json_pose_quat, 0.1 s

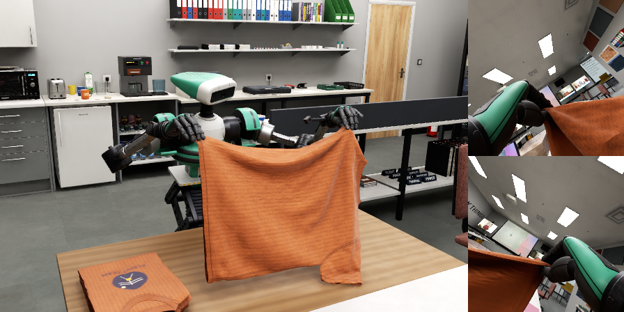R 720 -285 510, 88 24 -42, 40 11 91, 0, tips 15 38 125, 22 51 126, 3 51 126, -12 46 122, -27 49 109. L 724 284 499, 87 -22 -43, -42 11 -90, 0, tips 16 -39 125, 22 -50 126, 5 -47 126, -12 -47 122, -28 -88 110. Base. Camera 1985 -768 819, -87 41 -26, 43 90 1
{"right": {"position": [0.720, -0.285, 0.510], "rotation": [0.327, 0.512, 0.669, 0.429], "gripper": 0.000, "thumb": [0.015, 0.038, 0.125], "index": [0.022, 0.051, 0.126], "middle": [0.003, 0.051, 0.126], "ring": [-0.012, 0.046, 0.122], "little": [-0.027, 0.049, 0.109]}, "left": {"position": [0.724, 0.284, 0.499], "rotation": [0.330, -0.517, 0.670, -0.419], "gripper": 0.000, "thumb": [0.016, -0.039, 0.125], "index": [0.022, -0.050, 0.126], "middle": [0.005, -0.047, 0.126], "ring": [-0.012, -0.047, 0.122], "little": [-0.028, -0.088, 0.110]}, "base": [0.000, 0.000, 0.000]}

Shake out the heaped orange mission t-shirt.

{"right": {"position": [0.672, -0.286, 0.454], "rotation": [0.315, 0.519, 0.678, 0.414], "thumb": [0.020, 0.078, 0.104], "index": [0.019, 0.027, 0.114], "middle": [0.005, 0.039, 0.120], "little": [-0.027, 0.050, 0.109]}, "left": {"position": [0.674, 0.285, 0.443], "rotation": [0.312, -0.523, 0.682, -0.405], "thumb": [0.020, -0.077, 0.105], "index": [0.018, -0.030, 0.115], "middle": [0.005, -0.037, 0.120]}}
